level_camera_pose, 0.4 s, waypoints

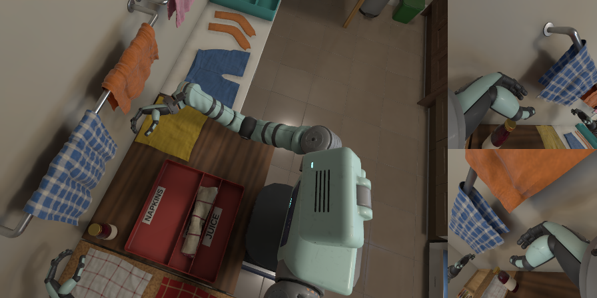R -201 727 345, -28 10 -96, -96 0 28, 26, tips 13 20 104, 18 58 105, 4 59 105. L -324 723 -19, 32 10 94, 95 0 -32, 27, tips 12 -20 104, 18 -59 105, 3 -59 105. Base. Camera 1024, 8 92 37, 100 -8 0
R450682336472510404404500528026t500500500i500500500m500500500 L419681245532510594595500468027t500500500i500500500m500500500 B500500500

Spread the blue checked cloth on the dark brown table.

R445677333469501405405500531026m500500501 L418678251532501595595500468027
